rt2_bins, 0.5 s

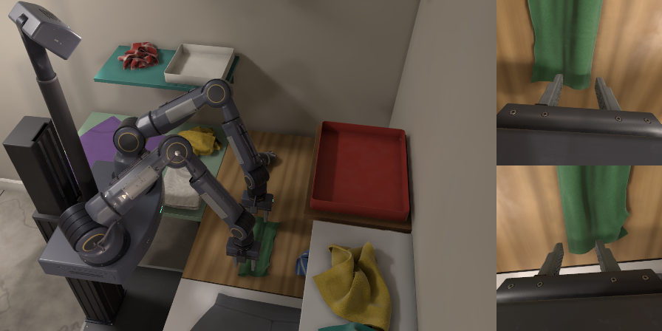R 494 -45 793, 1 0 -100, 100 -6 1, 50. L 507 171 793, 1 0 -100, -100 6 -1, 50. Base. Camera 681 -927 2154, -13 70 -70, 99 16 -2

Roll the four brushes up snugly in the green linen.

0 128 129 112 128 127 128 139 128 126 112 127 127 128 138 128 128 128
